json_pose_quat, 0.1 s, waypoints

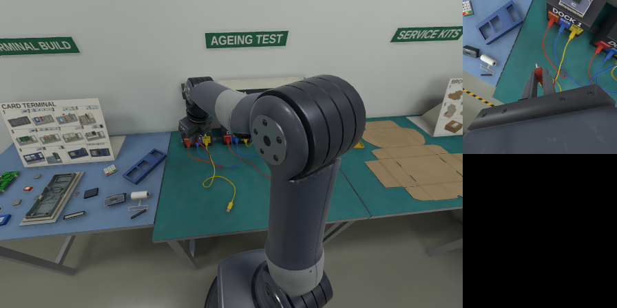R 518 233 217, 24 24 -94, 70 -71 0, 13. Base. Head -6 47. Camera 20 146 654, 68 -7 -73, -10 -99 0
{"arm": {"position": [0.518, 0.233, 0.217], "rotation": [0.066, -0.911, -0.375, -0.158], "gripper": 0.013}, "base": [0.000, 0.000, 0.000], "head": [-0.104, 0.821]}

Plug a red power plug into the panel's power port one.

{"arm": {"position": [0.599, 0.234, 0.227], "rotation": [0.024, -0.974, -0.142, -0.173], "gripper": 0.000}, "base": [0.001, 0.000, 0.000], "head": [-0.096, 0.812]}
